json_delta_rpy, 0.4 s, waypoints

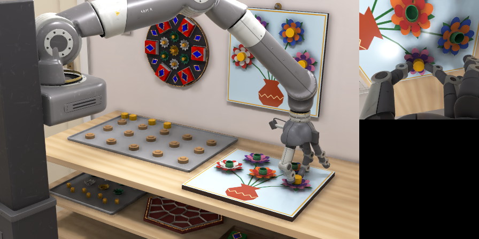R 626 -386 858, 5 0 -100, 100 -7 5, 27, tips 0 -27 176, 30 111 167, 0 23 178, -30 112 167. Base. Camera -680 -1134 1527, 69 65 -32, 69 -72 1

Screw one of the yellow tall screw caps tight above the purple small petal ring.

{"arm": {"position": {"x": -0.6, "y": -0.7, "z": 0.0}, "rotation": {"roll": 0.1, "pitch": 0.0, "yaw": -48.2}, "grip": 0.08, "thumb": {"thumb_x": 0.0, "thumb_y": 2.8, "thumb_z": 0.1}, "index": {"index_x": 0.0, "index_y": 0.8, "index_z": -0.7}, "middle": {"middle_x": 0.0, "middle_y": -3.6, "middle_z": -0.7}, "ring": {"ring_x": 0.0, "ring_y": 5.2, "ring_z": -4.4}}}
